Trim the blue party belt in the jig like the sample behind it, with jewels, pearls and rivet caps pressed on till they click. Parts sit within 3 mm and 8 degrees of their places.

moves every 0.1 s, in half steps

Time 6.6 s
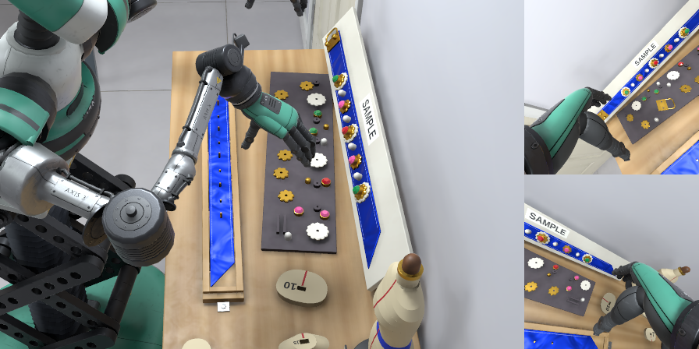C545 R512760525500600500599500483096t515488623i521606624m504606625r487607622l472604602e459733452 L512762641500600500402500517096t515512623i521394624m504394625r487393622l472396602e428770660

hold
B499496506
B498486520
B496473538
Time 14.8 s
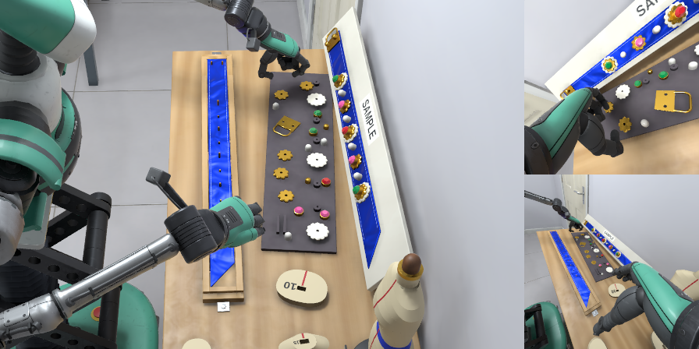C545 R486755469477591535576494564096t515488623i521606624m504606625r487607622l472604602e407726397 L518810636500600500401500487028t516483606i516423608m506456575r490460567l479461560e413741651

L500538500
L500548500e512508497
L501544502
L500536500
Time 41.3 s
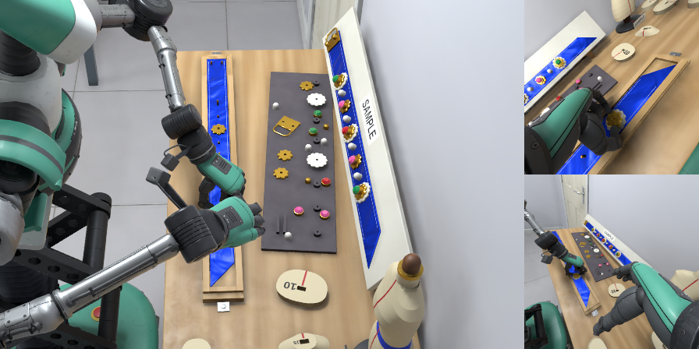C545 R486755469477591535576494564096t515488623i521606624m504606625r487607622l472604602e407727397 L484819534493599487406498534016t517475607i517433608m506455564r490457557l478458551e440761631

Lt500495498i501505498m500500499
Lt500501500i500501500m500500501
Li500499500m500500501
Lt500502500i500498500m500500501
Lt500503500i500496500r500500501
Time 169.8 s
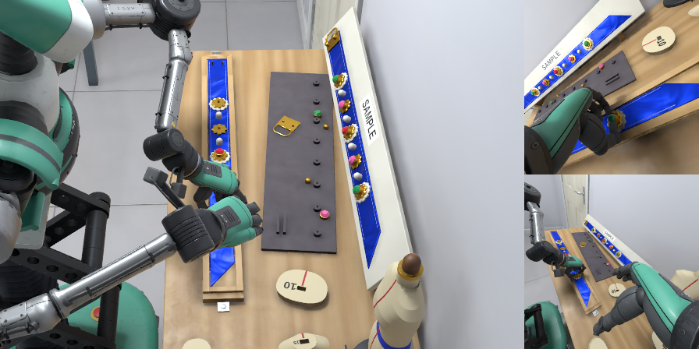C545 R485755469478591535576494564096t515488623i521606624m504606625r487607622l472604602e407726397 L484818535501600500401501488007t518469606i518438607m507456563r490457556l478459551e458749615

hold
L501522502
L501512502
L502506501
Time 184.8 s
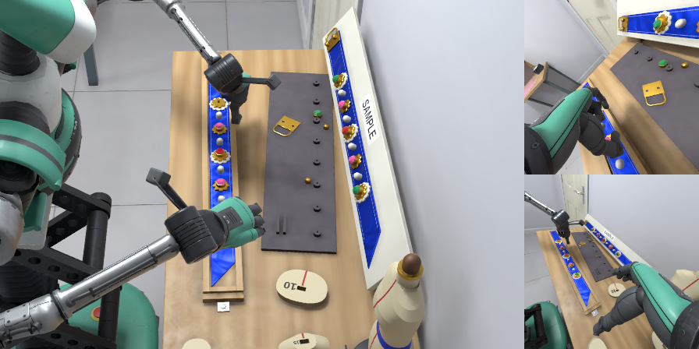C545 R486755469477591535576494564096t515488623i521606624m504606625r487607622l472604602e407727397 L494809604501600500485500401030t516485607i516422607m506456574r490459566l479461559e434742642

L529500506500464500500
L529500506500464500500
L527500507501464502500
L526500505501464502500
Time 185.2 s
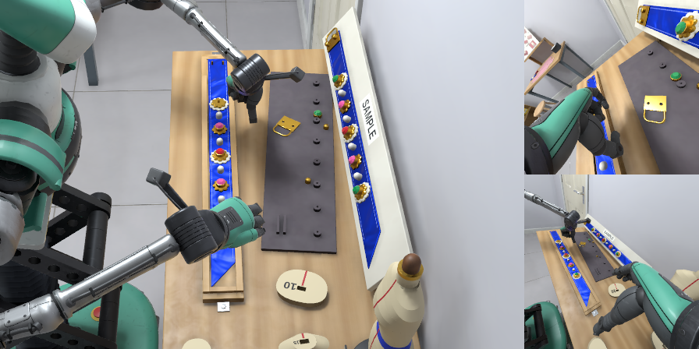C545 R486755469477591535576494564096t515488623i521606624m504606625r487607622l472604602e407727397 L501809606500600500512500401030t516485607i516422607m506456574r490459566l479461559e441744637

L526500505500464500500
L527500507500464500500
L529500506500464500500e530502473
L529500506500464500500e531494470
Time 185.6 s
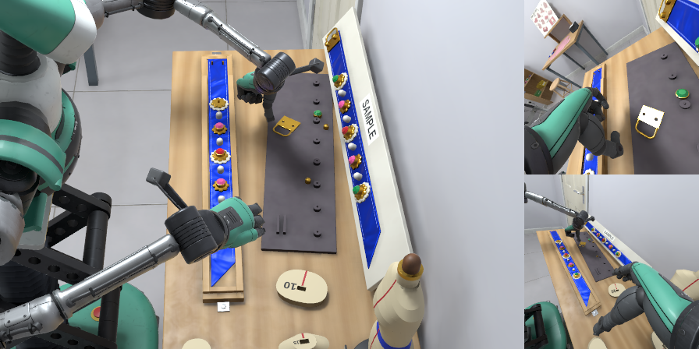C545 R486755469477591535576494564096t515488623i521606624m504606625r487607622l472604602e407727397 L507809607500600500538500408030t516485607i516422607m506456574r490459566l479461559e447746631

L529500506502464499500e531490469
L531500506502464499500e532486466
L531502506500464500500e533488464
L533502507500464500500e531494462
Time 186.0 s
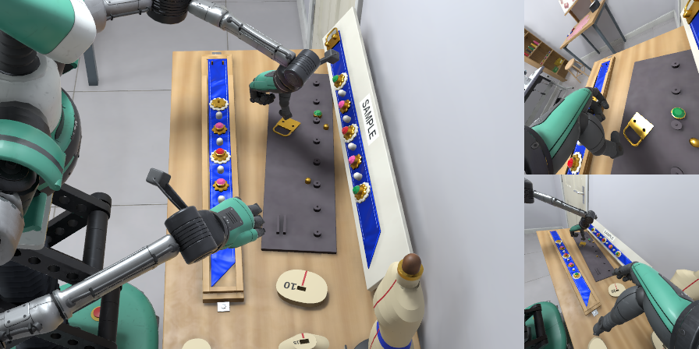C545 R486755469477591535576494564096t515488623i521606624m504606625r487607622l472604602e407727397 L513809608499600501562501421030t516485607i516422607m506456574r490459566l479461559e454744624

L536504509500464500500
L536506509500464500500
L531514508499466498500
L523522506499470498500
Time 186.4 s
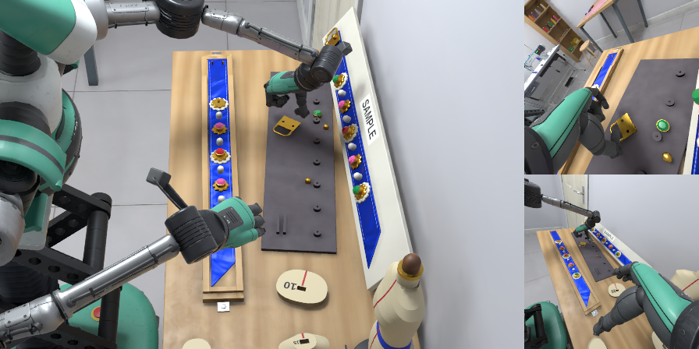C545 R486755469477591535576494564096t515488623i521606624m504606625r487607622l472604602e407727397 L521812610499600501580501440030t516485607i516422607m506456574r490459566l479461559e461745613

L511518503500480500500
L504506501
hold
hold
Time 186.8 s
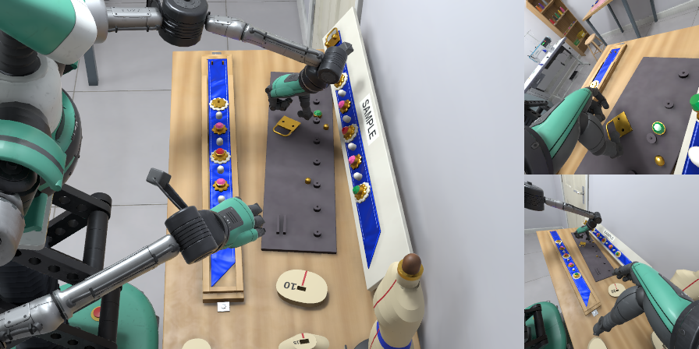C545 R486755469477591535576494564096t515488623i521606624m504606625r487607622l472604602e407727397 L522813610499600501584501445030t516485607i516422607m506456574r490459566l479461559e463747608

L501520502
L500542500501502498500
L500544500
L500534500
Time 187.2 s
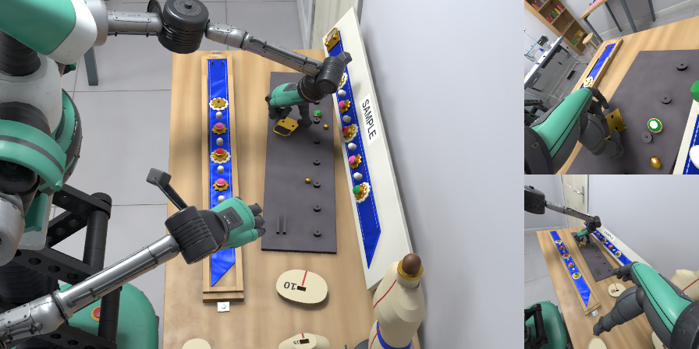C545 R486755469477591535576494564096t515488623i521606624m504606625r487607622l472604602e407727397 L522820610500600501583500444030t516485607i516422607m506456574r490459566l479461559e463750606

L500524500
L500518500
hold
hold
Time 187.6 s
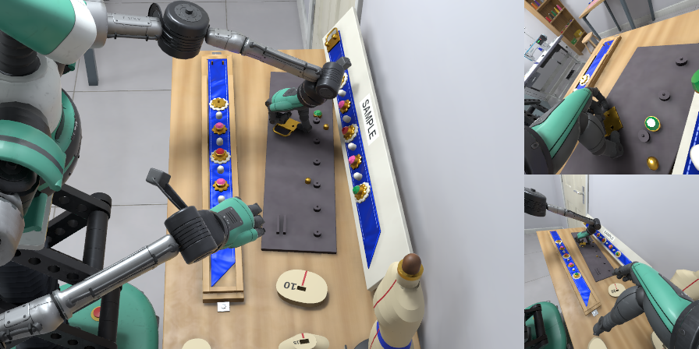C545 R486755469477591535576494564096t515488623i521606624m504606625r487607622l472604602e407727397 L522823610500600501583500444030t516484607i516422607m506456574r490459566l479461559e463752604

L498502501t500498499i500503500
Lt501495499i501505500
hold
Lt501495500i501505500
Lt500498500i500502500
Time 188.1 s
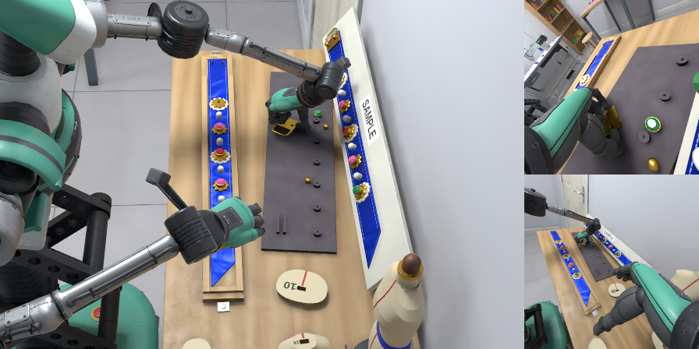C545 R486755469477591535576494564096t515488623i521606624m504606625r487607622l472604602e407727397 L522823610500600501583500444025t516481606i517425608m506456574r490459566l479461559e463752604

Lt500497499i500504499m500500498r500500499l500499499
Lm500500497r500500498l500499498
L499494498t500496499
L500484500m500500498r500500498l500500498
L500468500500502500500
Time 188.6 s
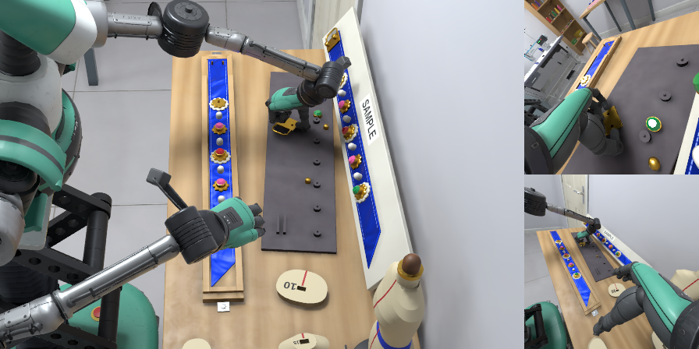C545 R486755469477591535576494564096t515488623i521606624m504606625r487607622l472604602e407727397 L522822610500600501583501444025t516481606i516425607m506456571r490459564l479460557e463751605

L499456502500506500500t500496499i501506499m500500498r500500498
L495448505500518500500e488468539
L493446510500530500500t500494499i501507498m500500498l500500499e483464550
L487450514498536501500
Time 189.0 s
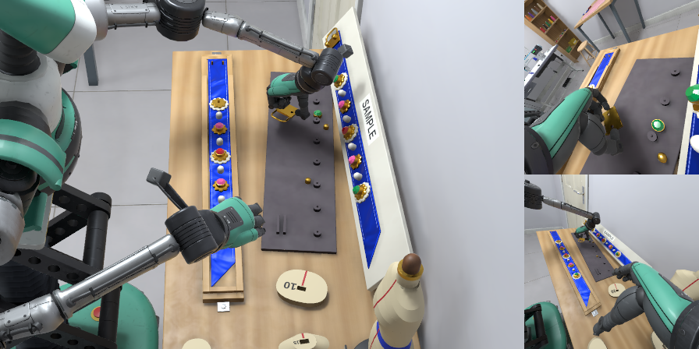C545 R486755469478591535576494564096t515488623i521606624m504606625r487607622l472604602e407726397 L521812611501600501575500434025t516481607i516425608m506456569r490459562l478460556e461745613

L483460519500538500500t500492498i501508497r499499498l500499498
L482466524500538500500
L478476527500536500500t501491498i502509497m500500499
L477482527500536500500
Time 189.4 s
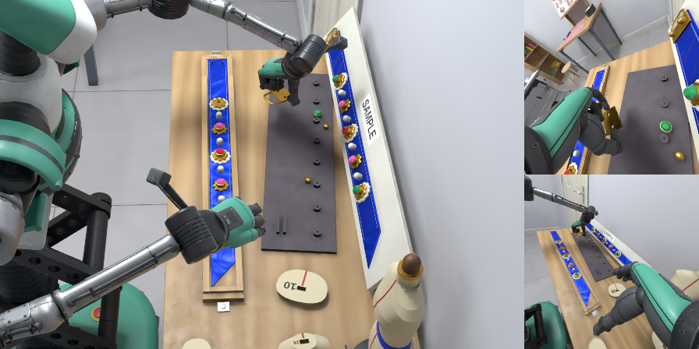C545 R486755469477591535576494564096t515488623i521606624m504606625r487607622l472604602e407727397 L517805616501600501554500416025t516481607i516425608m507456568r490459560l478459555e454740625

L475488528500538500500t501489497i502511496m500500498r500500499l501500499
L477494527500538500500
L477496527500536500500
L477498527501536502500t500488497i501513496m500499499r500499499l500500499e456484537
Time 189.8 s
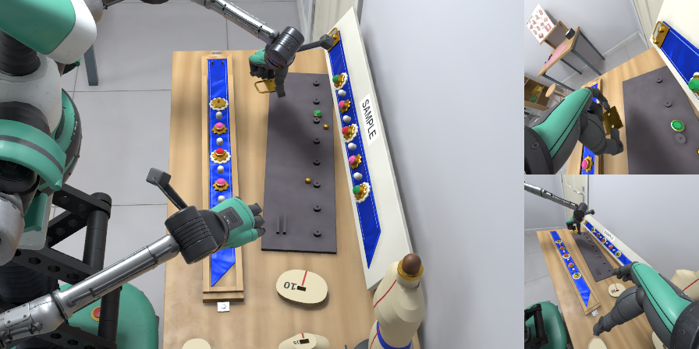C545 R486755469477591535576494564096t515488623i521606624m504606625r487607622l472604602e407727397 L512803622501600501529500404025t517481607i517425608m507456567r490459559l479459554e445738635

L477498527501538502500t500487496i501513495m500499498e456484535
L477498527500538500500e448488537
L477500527500536500500t501485496i503514495r500499498l500499499e446494536
L478498525500536500500e447494532
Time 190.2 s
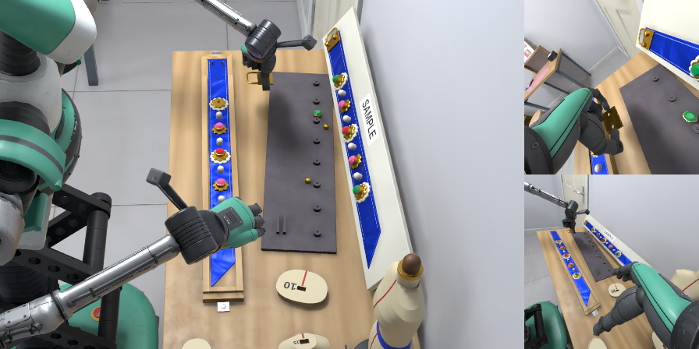C545 R486755469477591535576494564096t515488623i521606624m504606625r487607622l472604602e407727397 L507803628500600501501501400025t517481607i516425608m507455565r490458558l478459553e434735643

L478498525500536500500t501484495i503516494m500500499e446496528
L478498527500538500500e441494527
L477500527500538500500
L478500525499536498500
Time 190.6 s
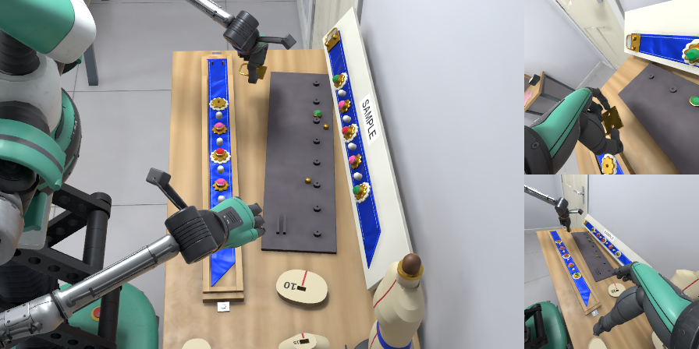C545 R486755469477591535576494564096t515488623i521606624m504606625r487607622l472604602e407726397 L502803633500600500473500404025t517480607i518425608m507455564r490457557l478458552e422734649

L478500525499536498500
L476500525500538500500m500500499r500500499l500500499
L477498527500538500500
L477498527500536500500
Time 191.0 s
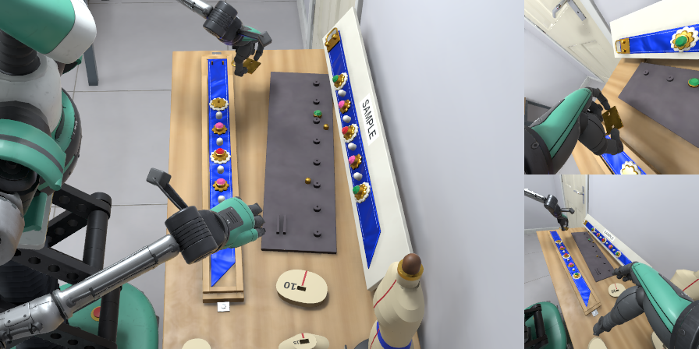C545 R486755469477591535576494564096t515488623i521606624m504606625r487607622l472604602e407726397 L498803639500600500447500415025t517480607i518425608m507455563r490457556l478458551e408734653

L477498527500536500500
L477498527500538500500
L477498527500538500500
L477500527500538500500
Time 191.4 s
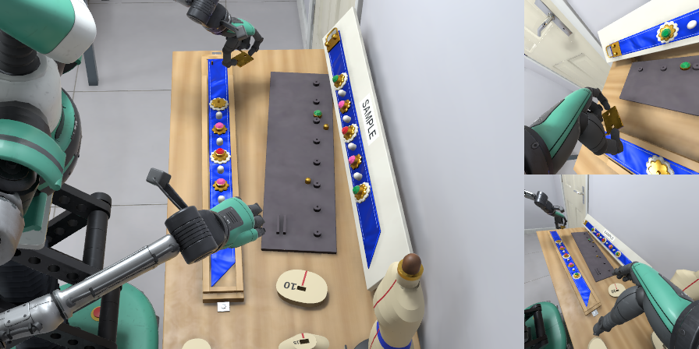C545 R486755469477591535576494564096t515488623i521606624m504606625r487607622l472604602e407726397 L493803644500600500426500433025t517480607i518425608m507455563r490457556l478458551e395733654

L475500528500536500500
L473498530500536500500e445500495
L473498530499538498500e450504491
L474498532499538498500
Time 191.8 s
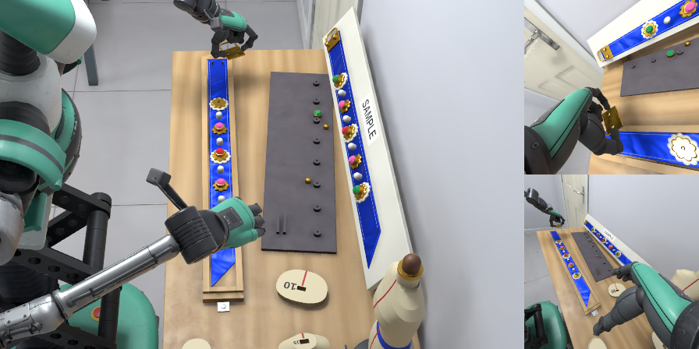C545 R486755469477591535576494564096t515488623i521606624m504606625r487607622l472604602e407727397 L487803651500600500410500456025t517480607i518425608m507455563r490457556l478458551e383733652

L470500533500538500500
L468502534501538502500
L469502536501536502500
L472506533500534500500
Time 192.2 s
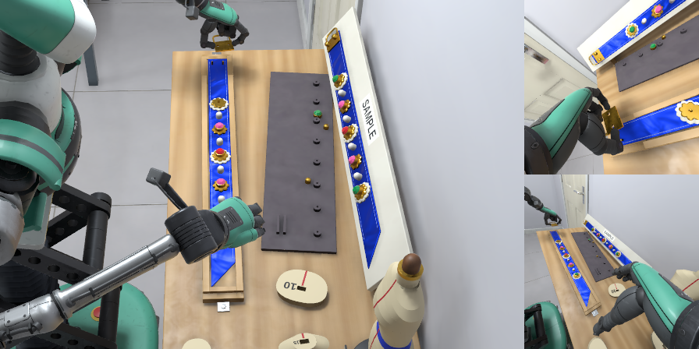C545 R486755469477591535576494564096t515488623i521606624m504606625r487607622l472604602e407727397 L481804658499600500402499482025t517480607i518425608m507455563r490457556l478458551e376732651

L476512525500528500500
L485516515500516500500
L495518505
L500516500500502500500
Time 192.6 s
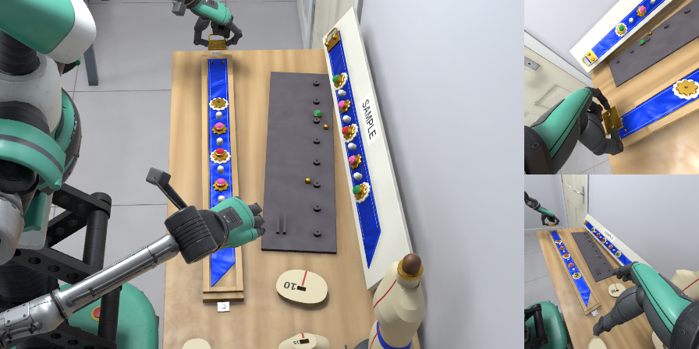C545 R486755469477591535576494564096t515488623i521606624m504606625r487607622l472604602e407727397 L478807662500600500400500495025t517480607i518425608m507455563r490457556l478458551e375732650

L501512498
L500506500
hold
hold
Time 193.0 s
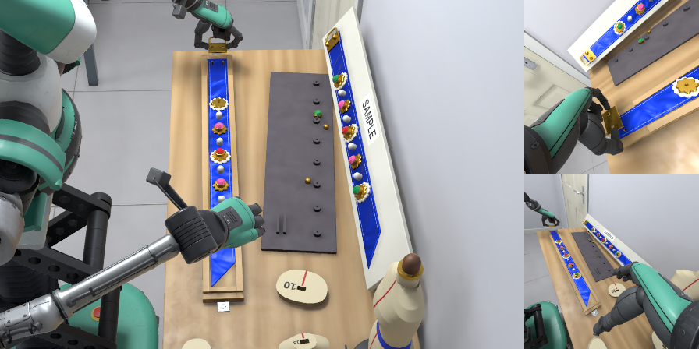C545 R486755469477591535576494564096t515488623i521606624m504606625r487607622l472604602e407727397 L478809662500600500400500495025t517480607i518425608m507455563r490457556l478458551e375732650

hold
L499520498i501516494
L499540498
L498544499t502483494
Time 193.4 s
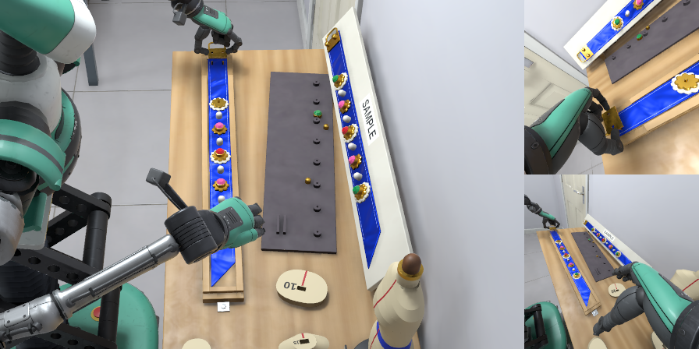C545 R486755469477591535576494564096t515488623i521606624m504606625r487607622l472604602e407727397 L478814662499600500400499495025t517481607i516425608m507455563r490457556l478458551e377732651

L500536500
L500526500
L498518501
L500508500
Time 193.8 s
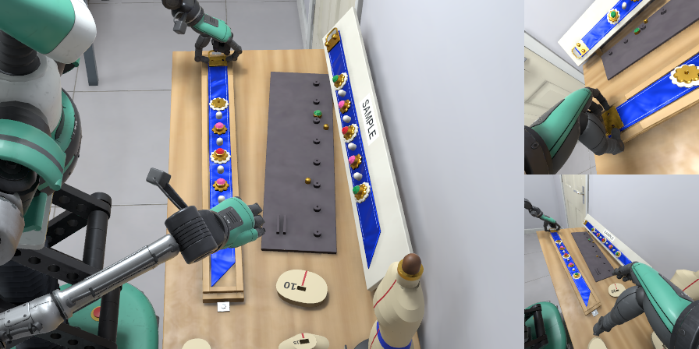C545 R486755469477591535576494564096t515488623i521606624m504606625r487607622l472604602e407727397 L478819662500600500400500495025t518480607i516425608m507455563r490457556l478458551e379732652

hold
hold
hold
L500508500
L498514501
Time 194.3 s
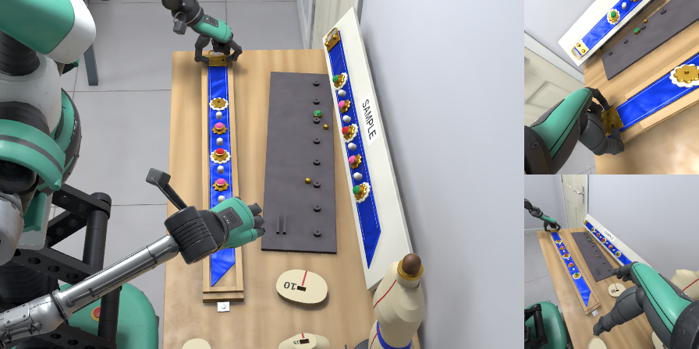C545 R486755469477591535576494564096t515488623i521606624m504606625r487607622l472604602e407726397 L478819661500600500400500495025t518481607i516425608m507455563r490457556l478458551e380732652

L498514501t500483494
hold
hold
hold
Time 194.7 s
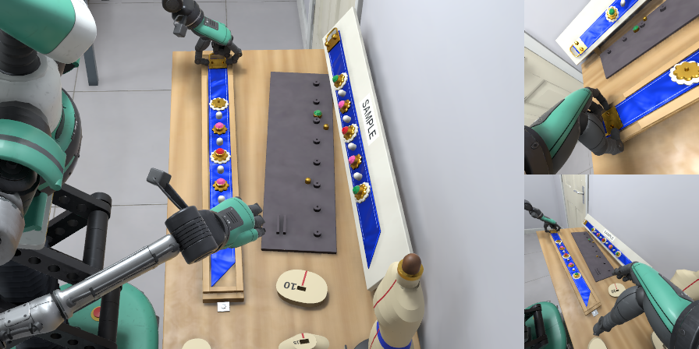C545 R486755469477591535576494564096t515488623i521606624m504606625r487607622l472604602e407727397 L478821662499600500400499495025t517480607i516425608m507455563r490457556l478458551e380732652

Lt500487496i502512496
Lt500496499i501505499
Lt500501500i500499500
Lt500502500
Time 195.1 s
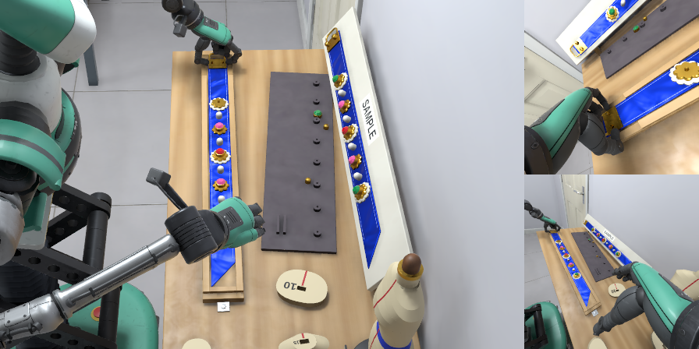C545 R486755469477591535576494564096t515488623i521606624m504606625r487607622l472604602e407727397 L478821662499600500400499495025t517481607i516425608m507455563r490457556l478458551e380732652

Lt500502500i500497500
Lt499505500i499496501m500501502r500501502l500500501
Lt499505502i499496502m500501506l501502503
Lm500502507r500502506l501502505
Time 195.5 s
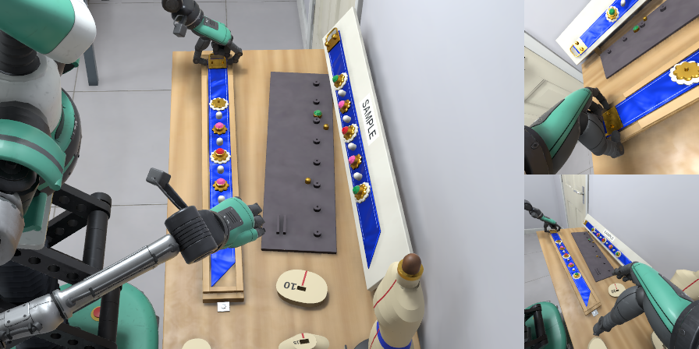C545 R486755469477591535576494564096t515488623i521606624m504606625r487607622l472604602e407727397 L478821662499600500400499495031t516485608i516421609m507456565r490458558l478459552e380732652

Lt499501501m500501507r500501504l501501503
Lm500500505
Lm500499504r500500502l500500502
hold
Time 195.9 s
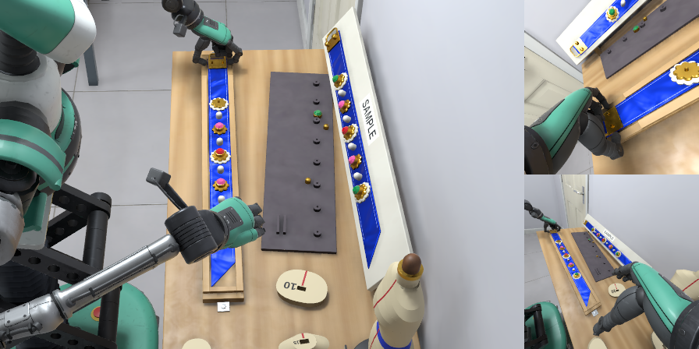C545 R486755469477591535576494564096t515488623i521606624m504606625r487607622l472604602e407727397 L478821662500600500400500495033t516486609i515420610m507457573r490459562l478460556e380732652

L500498500r500500502
L500486500r500500502l501500502e491506498
L501472498500498500500r500500502
L507456494499492498500r500500502
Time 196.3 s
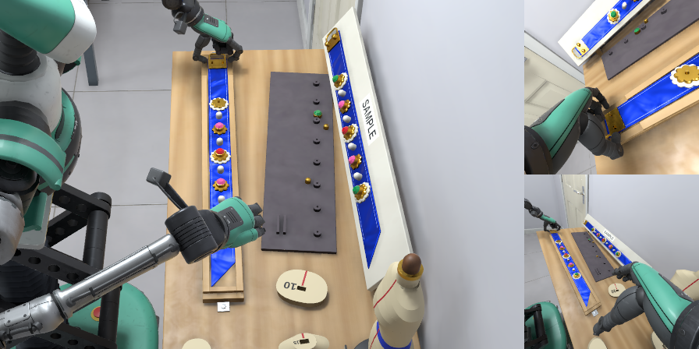C545 R486755469477591535576494564096t515488623i521606624m504606625r487607622l472604602e407726397 L478818661500600500400500495033t516486609i515420610m507456574r490459565l479461558e378733651

L515446487498484499500l500500501
L536448471495474497500
L554460456495468495500
L564478449495466495500
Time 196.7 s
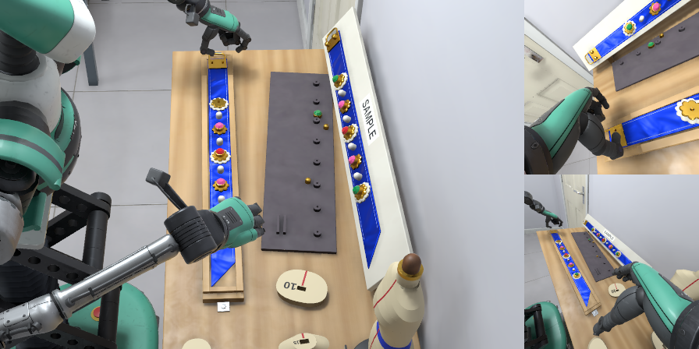C545 R486755469477591535576494564096t515488623i521606624m504606625r487607622l472604602e407726397 L485808656502600497403501478033t515486609i515420610m507456574r490459566l478461559e380732652

L564490449494464493500
L561498452496462493500
L557500453496462493500
L556500455494464493500
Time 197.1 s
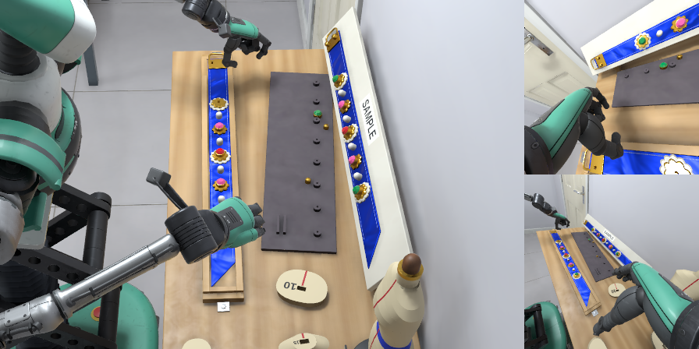C545 R486755469477591535576494564096t515488623i521606624m504606625r487607622l472604602e407726397 L498807645508600495412504452033t515486609i515420610m507456574r490459566l478461559e393734653

L554500456494464493500
L552500456495464495500
L552500456495464495500
L552500456494464493500
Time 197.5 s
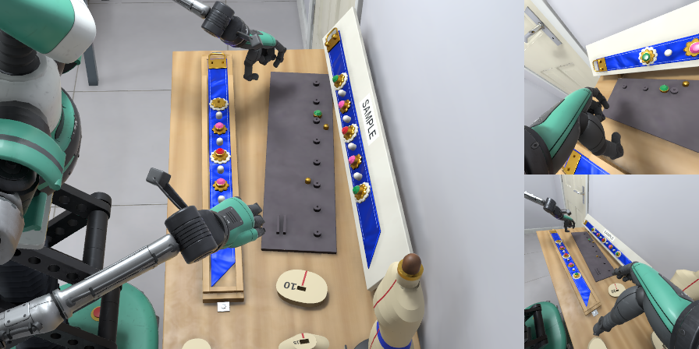C545 R486755469477591535576494564096t515488623i521606624m504606625r487607622l472604602e407726397 L510807635513599494428505431033t515486609i515420610m507456574r490459566l478461559e409735652

L552500456496464493500
L552500456496464495500e588502473
L553500454495464495500e588498467
L555498453494464493500
